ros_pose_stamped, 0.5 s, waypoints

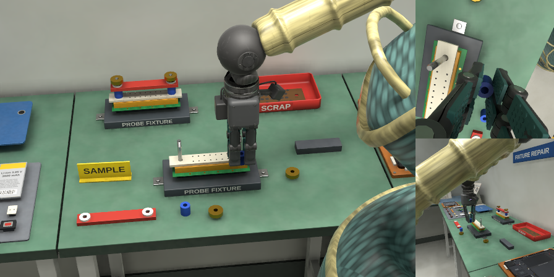R 593 -115 115, 0 0 -100, -87 50 0, 15. Camera -243 524 963, 66 -44 -61, -57 -82 -3
pose: {position: {x: 0.5933, y: -0.1147, z: 0.1147}, orientation: {x: 0.500, y: -0.866, z: -0.002, w: 0.000}}
gripper: {position: 0.0148}

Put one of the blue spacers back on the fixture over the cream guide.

pose: {position: {x: 0.6520, y: -0.1414, z: 0.1361}, orientation: {x: 0.500, y: -0.866, z: 0.000, w: 0.000}}
gripper: {position: 0.0102}
